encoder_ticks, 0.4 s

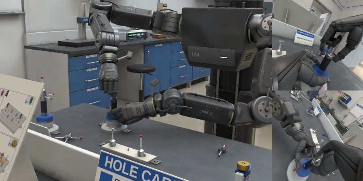R joints 111 54 -124 114 83 -33 18, 502 -159 110, 0 0 -100, 71 70 0, 14, tips 11 20 105, 14 56 105, 6 38 60, -8 34 54, -18 34 48. L joints 30 11 -52 93 38 -31 65, 499 -152 55, -11 -91 -41, -99 13 -2, 23, tips 18 -16 105, 17 -64 105, 5 -38 53, -8 -36 48, -18 -35 43. Torso joints 692. Base. Camera 1348 604 416, -76 -60 -24, -62 78 1
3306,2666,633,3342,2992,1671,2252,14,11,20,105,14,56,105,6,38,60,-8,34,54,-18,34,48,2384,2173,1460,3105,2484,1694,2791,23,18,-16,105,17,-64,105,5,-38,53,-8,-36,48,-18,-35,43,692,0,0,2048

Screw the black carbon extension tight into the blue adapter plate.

3305,2665,633,3338,2998,1671,2246,0,4,32,104,23,45,104,6,38,60,-8,34,54,-18,34,48,2386,2169,1453,3090,2487,1688,2789,7,13,-23,103,13,-57,104,5,-38,54,-8,-36,48,-18,-35,43,691,0,0,2048
